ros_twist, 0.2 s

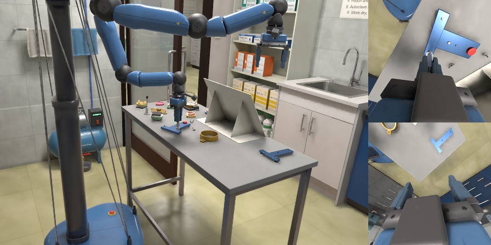R 707 -448 451, 0 0 -100, 94 -35 0, 94. L 445 -41 89, 0 0 -100, 73 68 0, 14. Base. Camera -28 -1563 648, 30 89 -34, 95 -30 4

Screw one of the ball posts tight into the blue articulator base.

right_twist: {linear: {x: 0.000, y: 0.000, z: 0.000}, angular: {x: 0.00, y: 0.00, z: 0.00}}
right_gripper: {position: 0.094}
left_twist: {linear: {x: 0.003, y: -0.002, z: -0.016}, angular: {x: 0.00, y: 0.00, z: 0.00}}
left_gripper: {position: 0.000}
cmd_vel: {linear: {x: 0.000, y: 0.000}, angular: {z: 0.00}}
